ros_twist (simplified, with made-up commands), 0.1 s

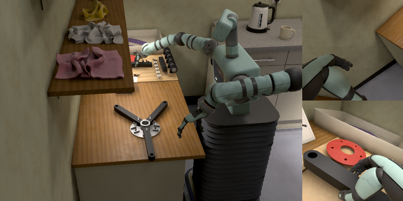R 512 -750 39, 41 0 -91, 0 -100 0, 41, tips 13 12 105, 18 67 105, 3 66 105. L 361 469 312, 0 0 -100, -98 -18 0, 81, tips 13 10 103, 18 -89 104, 3 -90 105. Base. Camera 629 1486 1123, -9 -84 -54, -99 11 0

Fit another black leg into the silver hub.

right_twist: {linear: {x: 0.000, y: 0.000, z: 0.000}, angular: {x: 0.00, y: 0.00, z: 0.00}}
right_gripper: {position: 0.041}
right_thumb: {thumb_x: 0.000, thumb_y: 0.000, thumb_z: 0.000}
right_index: {index_x: 0.000, index_y: 0.000, index_z: 0.000}
right_middle: {middle_x: 0.000, middle_y: 0.000, middle_z: 0.000}
left_twist: {linear: {x: 0.000, y: 0.000, z: 0.000}, angular: {x: 0.00, y: 0.00, z: 0.00}}
left_gripper: {position: 0.081}
left_thumb: {thumb_x: 0.000, thumb_y: 0.000, thumb_z: 0.000}
left_index: {index_x: 0.000, index_y: 0.000, index_z: 0.000}
left_middle: {middle_x: 0.000, middle_y: 0.000, middle_z: 0.000}
cmd_vel: {linear: {x: 0.000, y: 0.000}, angular: {z: 0.00}}
